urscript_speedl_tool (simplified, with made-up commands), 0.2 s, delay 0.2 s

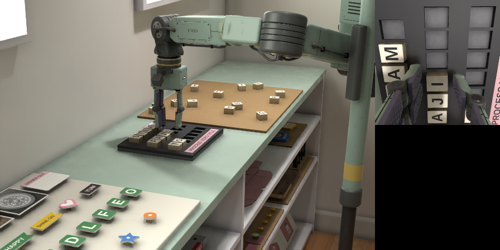R -48 491 1592, 0 100 0, 92 0 -38, 39. Base. Camera 547, 0 30 95, 100 0 0

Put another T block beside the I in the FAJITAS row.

speedl(in_tool([0.249, -0.001, -0.017, 0.00, 0.00, 0.83]), a=5)
rq_move(172)
set_base([0.000, 0.000, 0.00])
